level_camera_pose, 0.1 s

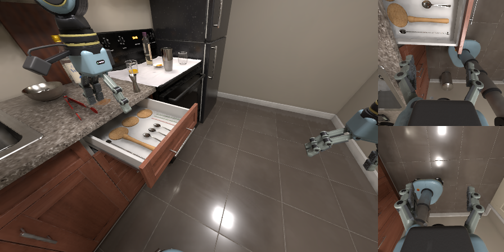R 410 300 210, 0 100 0, 90 0 -43, 104. L -223 192 314, 0 100 0, 90 0 -43, 104. Camera 476, 0 64 77, 100 0 0
R603575303500600500590500457104 L444548329500600500590500457104

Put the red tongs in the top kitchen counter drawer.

R603580303 L444553328
